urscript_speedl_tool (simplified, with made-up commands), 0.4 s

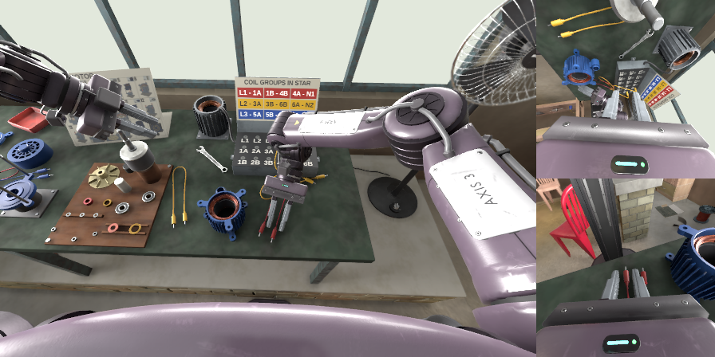R 22 554 240, -26 55 -79, -95 0 31, 23. L -268 349 389, 62 74 26, -7 -28 96, 24. Base. Head 2 55. Camera 588, 0 82 58, 100 0 0

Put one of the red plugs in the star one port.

right: speedl(in_tool([-0.028, -0.002, 0.036, 0.02, 0.00, -0.01]), a=5)
right: rq_move(201)
left: speedl(in_tool([0.000, 0.000, 0.000, 0.00, 0.00, 0.00]), a=5)
left: rq_move(200)
set_base([0.000, 0.000, 0.000])
set_head([0.00, 0.00])
